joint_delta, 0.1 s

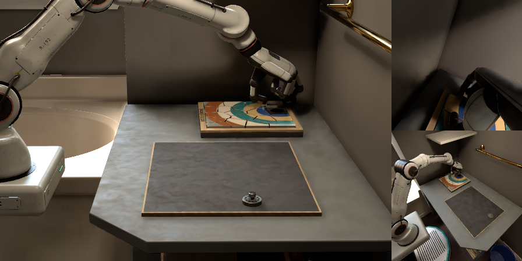R joints -25 39 71 -26 39 32, 789 337 29, 1 18 -98, 100 -5 0, 27, tips 23 33 156, 23 98 157, 9 64 89, -14 61 79, -31 59 72. Torso joints 381. Base. Camera 520 -1418 535, 2 95 -32, 100 -2 0

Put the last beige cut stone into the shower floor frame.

R500500500500500500503t500499500i500503500m500499501r500500500l501500500 B500500500
